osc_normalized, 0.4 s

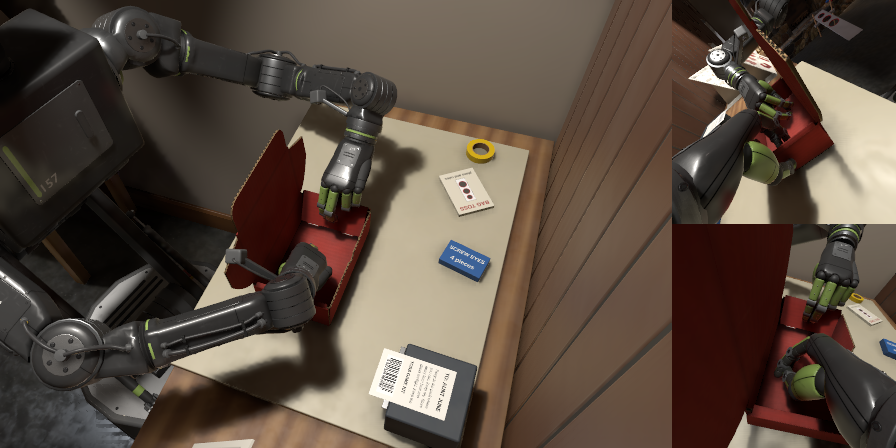R 437 104 27, -40 1 -92, -6 100 3, 0, tips 14 60 113, 23 51 122, 8 76 121, -10 43 57, -22 42 52. L 439 259 60, 2 -19 -98, -13 97 -19, 22, tips 15 -32 124, 24 -69 126, 7 -68 125, -10 -41 63, -21 -39 57. Base. Camera 809 -257 895, -34 47 -81, 84 54 -3

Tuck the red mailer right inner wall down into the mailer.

[0.001, -0.002, 0.001, 0.000, 0.000, 0.000, 0.98, -0.016, -0.099, 0.052, 0.009, 0.064, 0.028, -0.001, 0.066, 0.002, -0.006, 0.006, -0.016, -0.005, 0.006, -0.019, -0.002, 0.009, -0.024, 0.000, 0.000, 0.000, 0.63, 0.001, -0.030, 0.001, 0.000, 0.000, 0.000, 0.000, 0.000, 0.000, 0.000, 0.000, 0.000, 0.000, 0.000, 0.000, 0.000, 0.000, 0.000]
